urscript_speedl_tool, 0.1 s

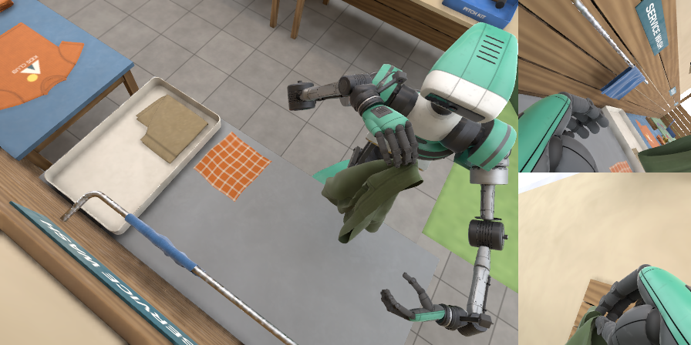R 366 573 299, 42 49 -76, -2 -84 -55, 0, tips 15 47 120, 20 59 125, 5 53 123, -12 52 122, -28 54 109. L 453 891 48, -56 4 83, 83 0 56, 63, tips 15 -8 124, 21 -86 125, 4 -86 125, -12 -86 121, -28 -89 109. Base. Camera 1234, 5 91 41, 100 -6 0

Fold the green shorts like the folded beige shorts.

speedl(in_tool([0.028, -0.007, 0.002, 0.03, 0.15, -0.04]), a=5) # right
rq_move(255) # right
set_thumb([0.000, 0.000, 0.000]) # right
set_index([0.000, 0.000, 0.000]) # right
set_middle([0.000, 0.000, 0.000]) # right
set_ring([0.000, 0.000, 0.000]) # right
set_little([0.000, 0.000, 0.000]) # right
speedl(in_tool([-0.003, -0.003, -0.001, -0.01, 0.05, 0.03]), a=5) # left
rq_move(88) # left
set_thumb([0.000, 0.000, 0.000]) # left
set_index([0.000, 0.000, 0.000]) # left
set_middle([0.000, 0.000, 0.000]) # left
set_ring([0.000, 0.000, 0.000]) # left
set_little([0.000, 0.000, 0.000]) # left
set_base([0.000, 0.000, 0.00])
